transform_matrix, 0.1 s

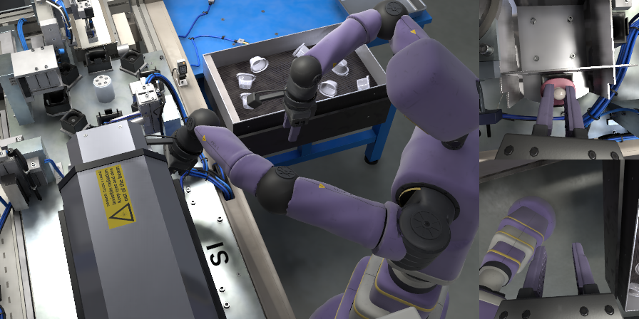R 370 -81 171, 8 7 -99, 64 -77 -1, 30. L 571 155 168, 46 31 -83, 57 -82 0, 12. Camera 109 730 1181, 26 -54 -80, -90 -44 1
right matrix: 0.764 0.640 0.077 0.370 0.636 -0.768 0.073 -0.081 0.106 -0.007 -0.994 0.171; gripper: 0.030
left matrix: 0.683 0.569 0.458 0.571 0.475 -0.822 0.313 0.155 0.555 0.004 -0.832 0.168; gripper: 0.012

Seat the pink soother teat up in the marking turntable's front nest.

left matrix: 0.681 0.569 0.461 0.571 0.474 -0.822 0.315 0.154 0.558 0.005 -0.830 0.167; gripper: 0.008
